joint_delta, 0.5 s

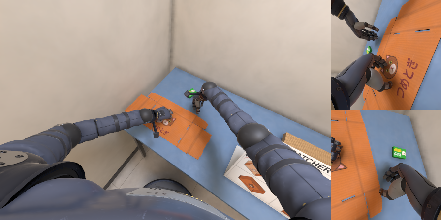R joints 49 2 -52 36 37 -59 9, 613 -77 46, -35 -13 -93, 88 30 -37, 31, tips 15 24 124, 21 70 125, 4 70 125, -12 70 122, -27 73 109. L joints 30 32 -69 82 22 -30 3, 519 113 18, 26 15 -96, -59 81 -3, 53, tips 12 -17 124, 20 -84 126, 4 -85 125, -12 -92 122, -28 -93 108. Torso joints 852. Base. Head 12 57. Camera 116 14 770, 53 11 -84, 21 -98 0

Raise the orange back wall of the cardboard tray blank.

R505493501481502507493501t500500500i500499500m500500500r500500500l500500500 L498498498489501510498514t503510500i501496500m500496500r500500500l501500500 B500500500
